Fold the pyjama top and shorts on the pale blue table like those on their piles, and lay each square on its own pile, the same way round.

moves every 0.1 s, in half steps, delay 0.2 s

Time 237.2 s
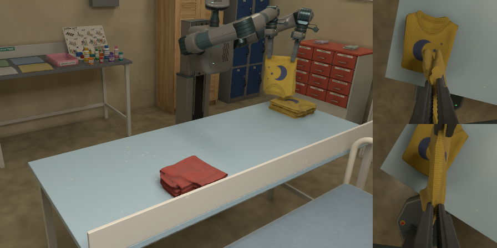C523 R630610799506600496454499411007e577556734 L662610784490599504454499411008e687553863

B464504552
B471503541
B480503529
B489502516
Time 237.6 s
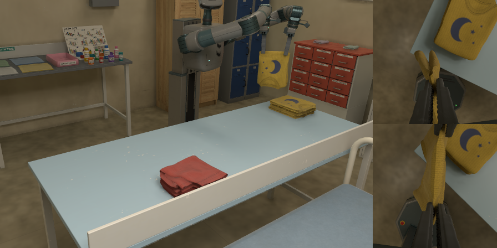C523 R627610832506600497470499405007e586557758 L660610823490599502470499404008e671553905

hold
hold
hold
hold
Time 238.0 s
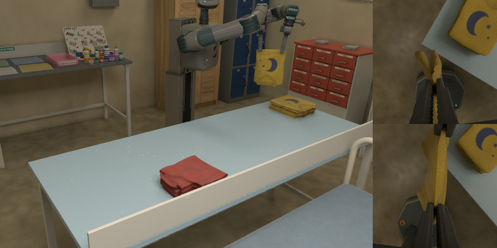C523 R625610842507600497476499403007e588557766 L659610835490599502476499403008e665553917

hold
hold
hold
hold
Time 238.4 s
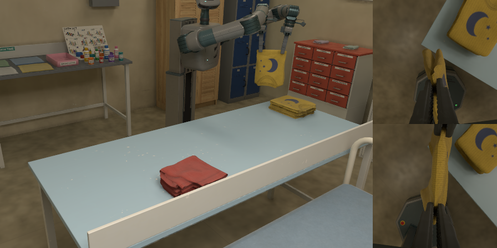C523 R625610841506600498476499403007e589556766 L659610834489599502476499403008e665553917

hold
hold
hold
hold
